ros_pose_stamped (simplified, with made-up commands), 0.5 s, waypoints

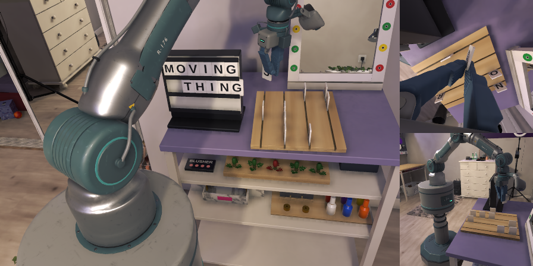R 717 14 148, 1 8 -100, 95 -30 -1, 3. Camera -179 -437 638, 60 54 -58, 61 -79 -11
pose: {position: {x: 0.7166, y: 0.0141, z: 0.1478}, orientation: {x: -0.805, y: -0.591, z: -0.030, w: 0.028}}
gripper: {position: 0.0027}

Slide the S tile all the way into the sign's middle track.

pose: {position: {x: 0.6574, y: -0.0211, z: 0.1601}, orientation: {x: -0.634, y: -0.773, z: -0.021, w: 0.035}}
gripper: {position: 0.0000}
